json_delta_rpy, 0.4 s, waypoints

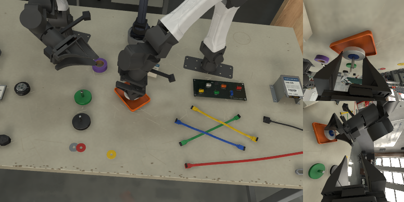R 290 -84 174, 38 86 -34, 16 30 94, 40. L 279 42 34, 10 -46 -88, 98 22 0, 59. Camera 812 151 819, -54 -4 -84, -21 97 9

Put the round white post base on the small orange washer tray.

{"right": {"position": {"x": -0.1, "y": 0.3, "z": 0.0}}, "left": {"position": {"x": -0.4, "y": -0.3, "z": -16.5}, "rotation": {"roll": -0.3, "pitch": -0.2, "yaw": -0.1}, "grip": 0.65}}
